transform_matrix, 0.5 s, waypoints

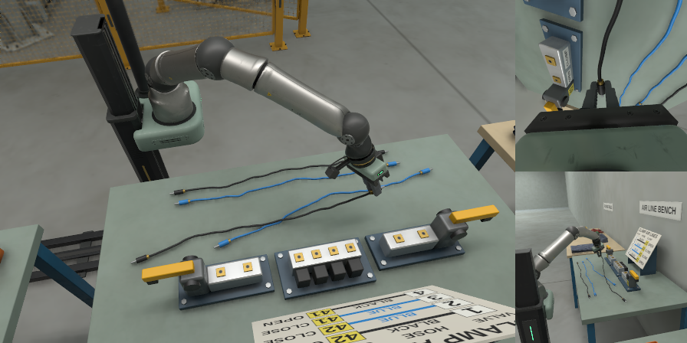R 587 -527 112, 39 -19 -90, -26 91 -31, 14. Base. Camera 201 -990 821, 9 64 -76, 98 -18 -3
matrix: -0.881 -0.264 0.392 0.587 -0.358 0.915 -0.188 -0.527 -0.309 -0.306 -0.900 0.112; gripper: 0.014
base: 0.000 0.000 0.000

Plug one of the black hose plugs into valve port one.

matrix: -0.715 -0.605 0.350 0.535 -0.691 0.541 -0.478 -0.567 0.100 -0.584 -0.806 0.152; gripper: 0.000
